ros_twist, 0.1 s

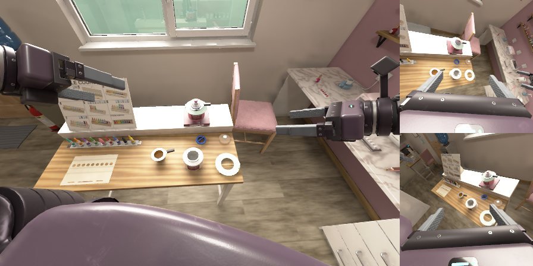R 415 -133 502, 24 78 -58, 84 -46 -28, 110. L 320 300 576, 66 -31 -69, 3 -90 44, 110. Base. Camera 125 20 769, 58 16 -80, 27 -96 0

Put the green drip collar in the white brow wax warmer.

right_twist: {linear: {x: 0.011, y: 0.011, z: -0.212}, angular: {x: -0.24, y: -0.06, z: -0.41}}
right_gripper: {position: 0.070}
left_twist: {linear: {x: 0.000, y: 0.000, z: 0.000}, angular: {x: 0.00, y: 0.00, z: 0.00}}
left_gripper: {position: 0.110}
cmd_vel: {linear: {x: 0.000, y: 0.000}, angular: {z: 0.00}}
